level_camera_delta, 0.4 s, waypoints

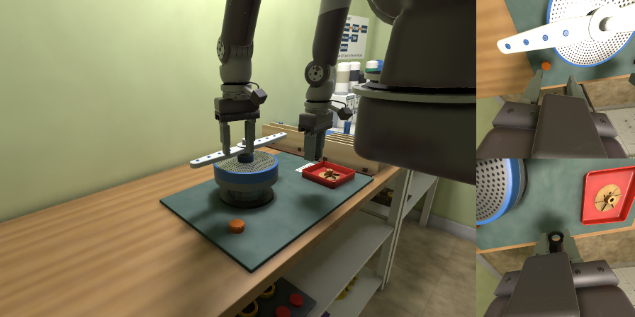R 207 260 693, 0 100 1, 74 0 67, 31. L -6 202 597, 0 100 -1, 94 0 35, 50. Base. Camera 1266, -1 36 93, 100 3 0

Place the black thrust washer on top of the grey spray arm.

R484482501500500500490 L498517481500478500500 B500500500
